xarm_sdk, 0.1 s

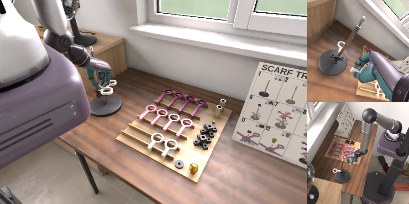R 335 264 176, -6 2 -100, 100 3 -5, 7, tips 15 35 124, 24 57 125, 6 58 125, -10 42 56, -22 42 51. Base. Camera 51 -325 563, 55 57 -61, 70 -71 -3
arm.set_servo_cartesian([334.6, 264.3, 176.4, -176.9, -1.4, 91.4])
arm.set_gripper_position(64)
arm.move_thumb(14.6, 35.0, 124.4)
arm.move_index(24.1, 56.8, 125.3)
arm.move_middle(5.8, 57.6, 124.7)
arm.move_ring(-9.6, 42.0, 56.1)
arm.move_little(-21.8, 41.6, 51.4)
base.move(0.0, 0.0, 0.0)

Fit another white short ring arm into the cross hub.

arm.set_servo_cartesian([326.4, 295.9, 175.9, -176.3, -3.7, 67.9])
arm.set_gripper_position(0)
arm.move_thumb(16.0, 49.1, 120.0)
arm.move_index(22.2, 50.0, 122.7)
arm.move_middle(5.5, 51.0, 121.9)
arm.move_ring(-9.7, 42.1, 55.8)
arm.move_little(-21.2, 41.1, 51.8)
base.move(-0.1, 0.1, 0.0)
